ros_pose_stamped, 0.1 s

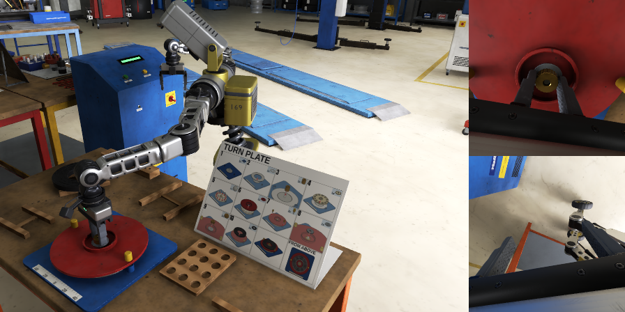R 341 -322 182, 1 0 -100, -97 -26 0, 104. L 198 731 66, 0 0 -100, 84 -55 0, 33. Base. Camera -359 1551 793, 18 -87 -45, -98 -21 1
right_pose: {position: {x: 0.3407, y: -0.3216, z: 0.1821}, orientation: {x: -0.794, y: 0.608, z: -0.003, w: 0.000}}
right_gripper: {position: 0.1044}
left_pose: {position: {x: 0.1981, y: 0.7308, z: 0.0664}, orientation: {x: -0.880, y: -0.475, z: 0.000, w: 0.000}}
left_gripper: {position: 0.0325}
base: {forward: 0.0000, left: 0.0000, turn_left: 0.000}

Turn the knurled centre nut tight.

right_pose: {position: {x: 0.3408, y: -0.3218, z: 0.1820}, orientation: {x: -0.794, y: 0.608, z: -0.003, w: 0.000}}
left_pose: {position: {x: 0.1987, y: 0.7301, z: 0.0664}, orientation: {x: -0.845, y: -0.535, z: 0.000, w: 0.000}}
left_gripper: {position: 0.0435}
